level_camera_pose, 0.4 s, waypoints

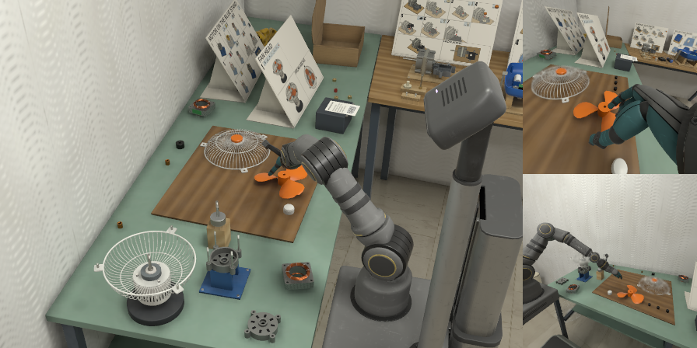R 38 1156 1620, -50 82 28, 55 4 84, 37, tips 13 5 105, 13 72 106, 5 36 62. Base. Camera 1297, -1 59 81, 100 1 0
R509789655450582528555504584037t500500500i500500500m500500500 B500500500

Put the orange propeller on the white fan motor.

R519803669463577551581500559039t500499499i500502499m500501500
